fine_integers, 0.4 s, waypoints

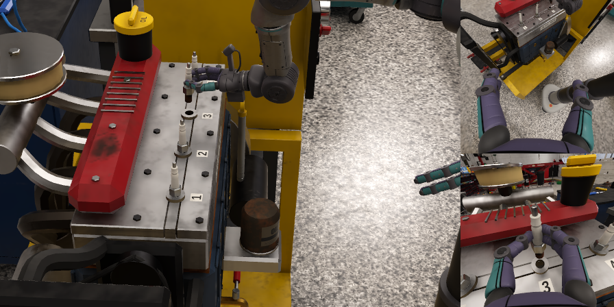R 238 -533 79, 52 -84 -16, -85 -53 1, 8, tips 0 -9 96, 8 9 97, -8 10 96. L 327 62 253, -2 -76 -65, -100 2 1, 83, tips 0 50 96, 8 -49 97, -8 -49 97. Camera 1011 414 789, -55 -60 -58, -74 67 1
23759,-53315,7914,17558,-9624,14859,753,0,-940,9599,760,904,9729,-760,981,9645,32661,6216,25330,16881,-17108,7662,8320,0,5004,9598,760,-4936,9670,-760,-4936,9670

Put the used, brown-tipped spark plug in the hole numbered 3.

23786,-53338,7139,17745,-9700,14711,0,0,707,8731,760,-539,9121,-760,-167,9180,32647,6215,25331,16881,-17109,7664,8320,0,5004,9598,760,-4936,9669,-760,-4936,9669
